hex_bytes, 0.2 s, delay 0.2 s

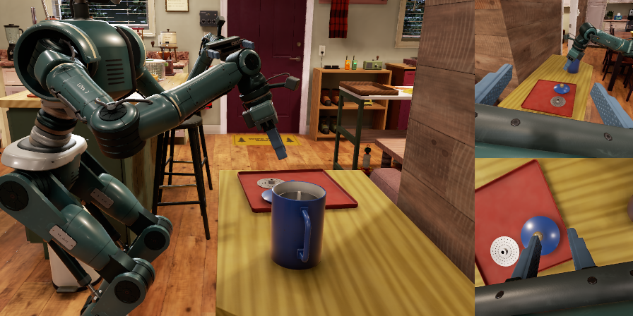R 101 258 881, 42 91 -3, -5 0 -100, 38. L -8 60 1329, 38 7 -92, -90 24 -36, 110. Base. Camera 399, 0 30 95, 100 -1 0

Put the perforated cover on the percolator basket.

78F5DC8EF844802744A84800800800800800800000800800800
